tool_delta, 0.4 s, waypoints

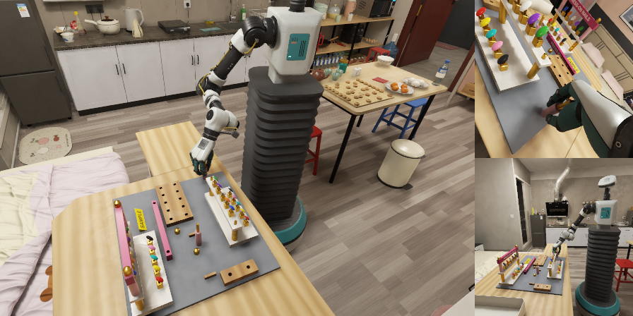R -100 742 848, 0 100 0, -55 0 -84, 13, tips 15 32 125, 25 59 126, 7 60 125, -10 40 63, -21 39 57. Base. Camera 801, 3 62 79, 100 -5 0

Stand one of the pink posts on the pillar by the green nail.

R535527422500500500487t502511497i498494498m499495498r500500495l500500497 B500500500
